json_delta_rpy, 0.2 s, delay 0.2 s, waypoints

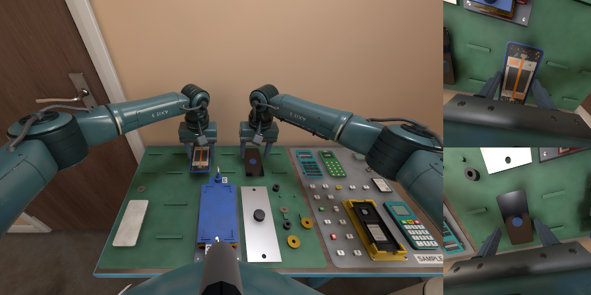R 569 -111 45, 0 1 -100, 0 100 1, 69. L 565 69 49, 1 0 -100, -1 100 0, 65. Base. Head 0 43. Camera 113 0 503, 73 0 -68, 0 -100 0

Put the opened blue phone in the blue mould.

{"right": {"position": {"x": -0.3, "y": -0.9, "z": -0.3}, "rotation": {"roll": -0.7, "pitch": 0.2, "yaw": 0.0}}, "left": {"position": {"x": -70.0, "y": 0.1, "z": 50.0}, "rotation": {"roll": 0.0, "pitch": 0.5, "yaw": -0.3}, "grip": 0.52}, "base": {"forward": -0.2, "left": 0.0, "turn_left": 0.0}, "head": {"pan": -0.7, "tilt": 0.0}}
